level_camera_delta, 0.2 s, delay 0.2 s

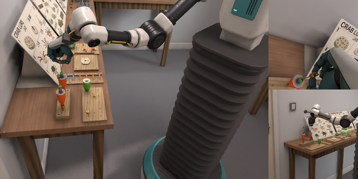R -245 509 766, 0 100 1, -97 0 26, 0, tips 18 35 106, 19 56 108, 6 44 69, -10 40 61, -21 39 55. Base. Camera 691, 6 62 78, 100 -10 0

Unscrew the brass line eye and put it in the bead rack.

R497501498499397499499t500505498i501495497m500500495r500501497l500500497 B500500500
